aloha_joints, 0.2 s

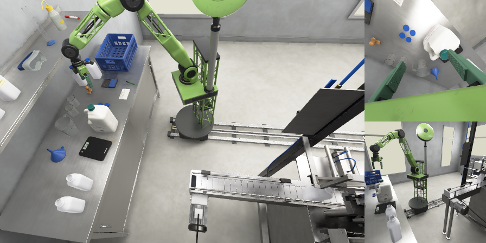R joints -3 22 98 6 53 152, 814 64 1308, 12 9 -99, -46 89 3, 104. Torso joints 739. Camera 407 1116 2177, -11 -51 -85, -95 31 -6
[-0.057, 0.391, 1.709, 0.111, 0.921, 2.657, 1.00, 0.739]

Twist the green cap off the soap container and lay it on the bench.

[-0.124, 0.442, 1.670, 0.075, 0.952, 2.754, 1.00, 0.739]
